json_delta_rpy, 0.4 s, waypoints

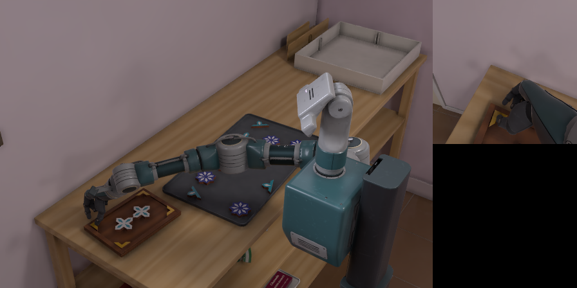R 699 246 875, 6 25 -97, 99 -13 3, 13, tips 15 27 124, 15 66 125, 6 43 74, -10 40 66, -22 40 59. Base. Camera -396 1088 2091, 48 -66 -58, -81 -59 0

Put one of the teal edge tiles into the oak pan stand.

{"arm": {"position": {"x": -4.7, "y": -8.3, "z": 17.1}, "rotation": {"roll": -0.3, "pitch": 0.3, "yaw": -0.8}, "grip": 0.20, "thumb": {"thumb_x": 0.0, "thumb_y": -4.0, "thumb_z": 0.0}, "index": {"index_x": 0.0, "index_y": 4.0, "index_z": 0.0}, "middle": {"middle_x": -0.2, "middle_y": 0.2, "middle_z": 0.3}, "ring": {"ring_x": -0.1, "ring_y": 0.0, "ring_z": -0.4}, "little": {"little_x": 0.2, "little_y": 0.0, "little_z": -0.3}}}
